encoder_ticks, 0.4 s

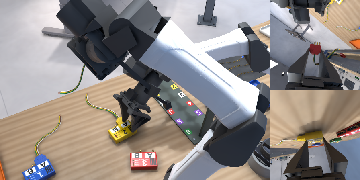R joints 58 56 51 33 69 -21, 348 246 30, 3 70 -71, -100 5 2, 49. L joints -28 -18 79 76 55 -2, 315 328 341, 77 -23 -60, -3 92 -39, 34. Camera -134 587 757, 57 -43 -70, -61 -79 -1
2708,2687,2623,2420,2838,1811,49,1727,1841,2943,2912,2677,2031,34

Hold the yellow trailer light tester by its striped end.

2708,2688,2604,2447,2835,1813,39,1751,1936,3086,2882,2702,2113,24
